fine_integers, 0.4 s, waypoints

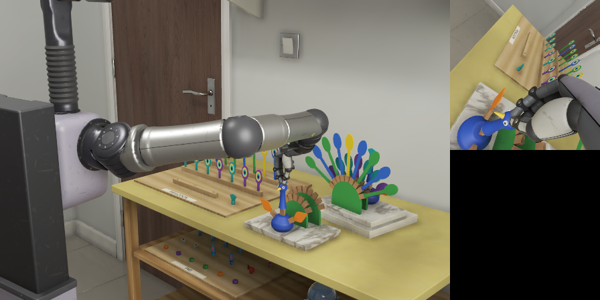R 467 -336 157, -3 3 -100, 42 91 2, 0, tips 13 35 104, 19 40 102, 5 42 102, -8 35 50. Base. Camera -810 -1106 660, 77 58 -27, 60 -80 -1
46716,-33649,15653,-6755,-30341,-424,0,1296,3450,10351,1859,4035,10182,458,4223,10185,-845,3461,4984,0,0,0

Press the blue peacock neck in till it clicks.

46780,-33750,17208,-6722,-30175,-331,806,1308,2775,10438,1977,5104,10521,573,5185,10519,-849,3447,5381,8,17,4
